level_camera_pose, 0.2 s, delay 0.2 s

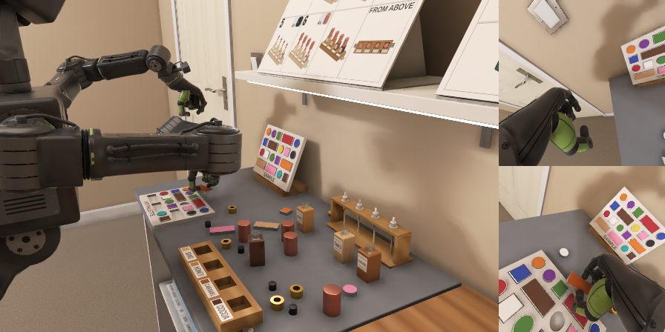R -149 414 1048, -7 100 0, 73 5 68, 12, tips 18 28 107, 18 65 108, 6 45 62, -10 43 56, -22 42 51. L -200 237 1288, 0 100 0, -65 0 -76, 17, tips 17 -24 106, 17 -70 107, 6 -43 74, -10 -40 66, -21 -39 60. Base. Camera 448, -1 31 95, 100 4 0
R463604512493600500573505568012t500500500i500500500m500500500r500500500l500500500 L450559572500600500435500424017t500500500i500500500m500500500r500500500l500500500 B500500500

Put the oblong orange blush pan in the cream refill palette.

R451604493488599502587510548000t500505497i501494497l501499501 L450559572500600500435500424018m500500499
